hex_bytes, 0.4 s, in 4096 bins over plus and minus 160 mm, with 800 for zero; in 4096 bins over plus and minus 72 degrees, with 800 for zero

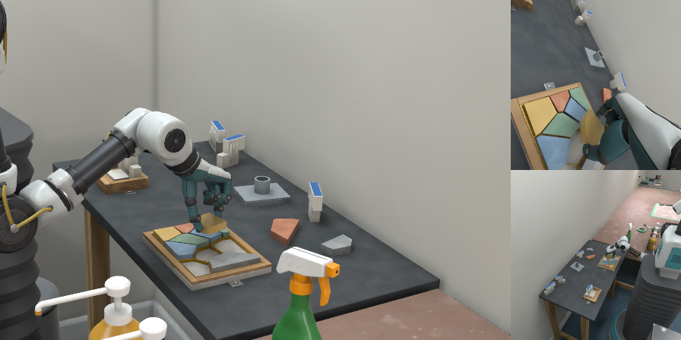R -61 686 1502, 18 98 -11, 54 0 84, 32, tips 14 14 124, 15 78 125, 7 45 64, -10 42 57, -22 41 52. Camera 764, 2 36 93, 100 -4 0

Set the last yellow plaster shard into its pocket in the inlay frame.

A47A8277F7CF800726D1D800800800800800800800800800800800800800800800
